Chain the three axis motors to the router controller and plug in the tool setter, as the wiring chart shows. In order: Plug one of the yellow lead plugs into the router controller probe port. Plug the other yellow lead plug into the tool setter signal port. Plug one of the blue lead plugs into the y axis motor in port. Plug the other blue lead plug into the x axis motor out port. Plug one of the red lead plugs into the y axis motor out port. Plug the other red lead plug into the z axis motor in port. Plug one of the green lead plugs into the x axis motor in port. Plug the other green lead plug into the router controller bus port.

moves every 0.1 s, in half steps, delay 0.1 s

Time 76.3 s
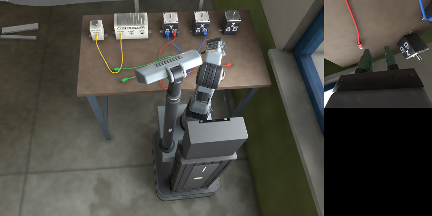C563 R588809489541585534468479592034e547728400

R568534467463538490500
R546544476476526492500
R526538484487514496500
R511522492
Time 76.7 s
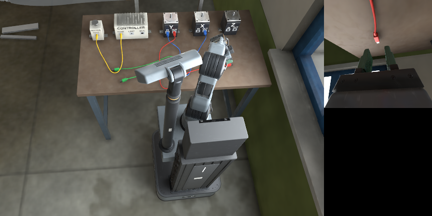C563 R598816484550586508486498599034e550728410

R504510498498502501500
hold
R500500500
hold
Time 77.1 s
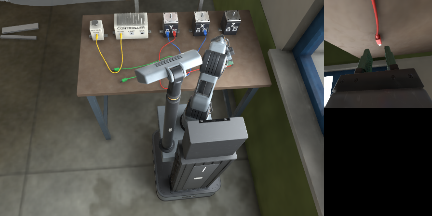C563 R599818483549587506488500599034e551729413

hold
hold
R499510503500498500491
R498518505500496500500
R498528505
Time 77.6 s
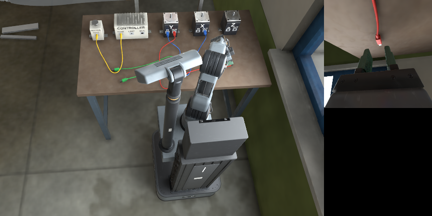C563 R599819483549587507487500599034e551729414

R498532501
R498532501
R498528501
R500520500
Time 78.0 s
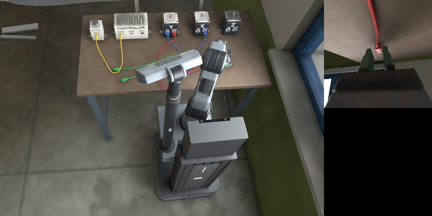C563 R599825484549587507486500599025e553730418

R500512500
hold
R500500500
R500500500500498500475
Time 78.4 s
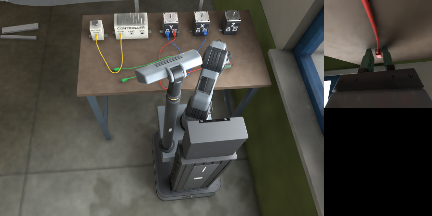C563 R599828484549587507486500599025e553731419

hold
hold
hold
hold
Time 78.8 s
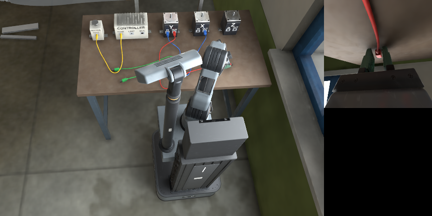C563 R599828484549587508485500599014e553730419

hold
hold
hold
R500488500
R500472500497500499500
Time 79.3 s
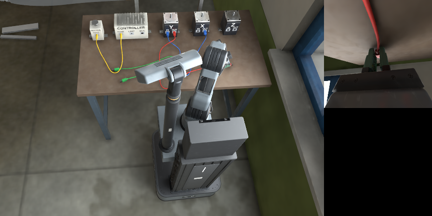C563 R599828484549587507485500599012e553730419

R501448506493494499500
R502434517485486497500
R505436531470470491500
R505446545456456485500
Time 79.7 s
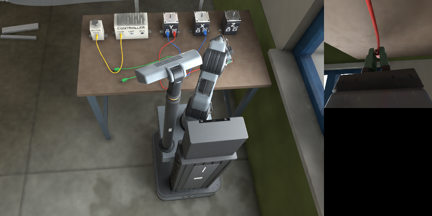C563 R599818486550587505480506598012e552729415

R505456554450448478500
R506460555450446474500
R507468553455448469500
R507472553459448465500
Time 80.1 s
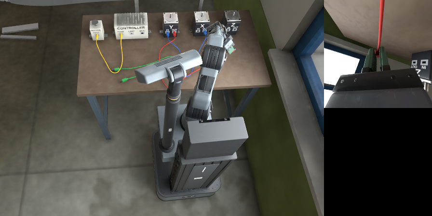C563 R600806497564577496449546573012e552733426

R508478554462446461500
R508484554464448458500
R508492554470448455500
R508496554475448452500
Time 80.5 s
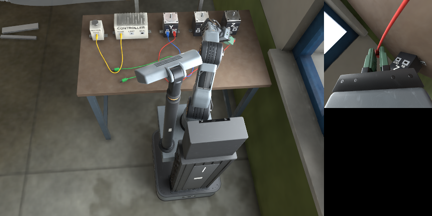C563 R602802509584555505447578534012e550735433

R508502554479448448500
R508506554484448447500
R507516557489448449500
R506526555494452454500
